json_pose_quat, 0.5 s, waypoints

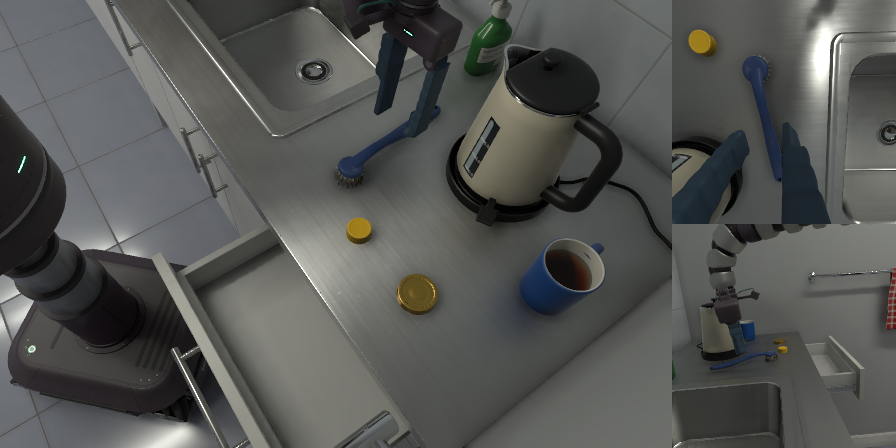R 665 254 69, -7 -9 -99, -80 60 1, 54. Camera 677 -307 648, -8 49 -87, 98 19 2
{"arm": {"position": [0.665, 0.254, 0.069], "rotation": [0.051, 0.449, -0.892, 0.022], "gripper": 0.054}}

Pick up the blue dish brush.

{"arm": {"position": [0.682, 0.248, 0.024], "rotation": [0.049, 0.453, -0.890, 0.023], "gripper": 0.044}}
